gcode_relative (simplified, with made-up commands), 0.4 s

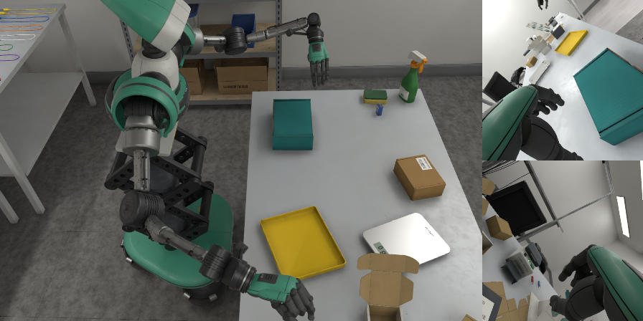R 494 -777 1012, 48 -48 -74, 85 5 52, 14, tips 15 27 124, 15 67 125, 6 44 75, -10 40 66, -21 39 60. L 598 277 925, 9 -17 -98, -1 98 -17, 84, tips 15 3 125, 21 -96 126, 4 -96 125, -13 -96 122, -27 -96 107. Base. Camera 440 -1217 1917, -8 71 -70, 100 5 -6

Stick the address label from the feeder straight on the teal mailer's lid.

T1 G91 G1 X-0.9 Y-1.0 Z-65.3 A0.0 B0.0 C0.0 S13.9
T2 G91 G1 X0.0 Y0.0 Z0.0 A0.0 B0.0 C0.0 S83.7
